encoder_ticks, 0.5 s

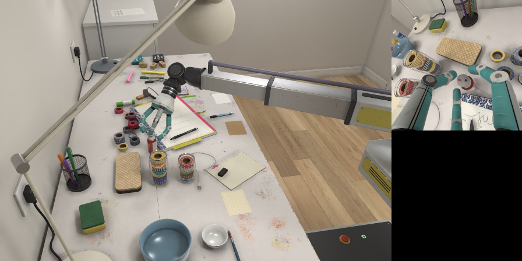R joints -58 246 225 51 -84 65, 378 899 100, -60 50 -62, 74 5 -68, 40, tips 0 -9 147, 29 17 147, -36 21 147. Torso joints 523. Camera -618 906 802, 80 -14 -58, -17 -99 0
1383,246,225,2631,1095,2784,40,0,-9,147,29,17,147,-36,21,147,523

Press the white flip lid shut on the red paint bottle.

1391,250,229,2625,1086,2781,41,0,-8,147,31,18,147,-35,21,147,523
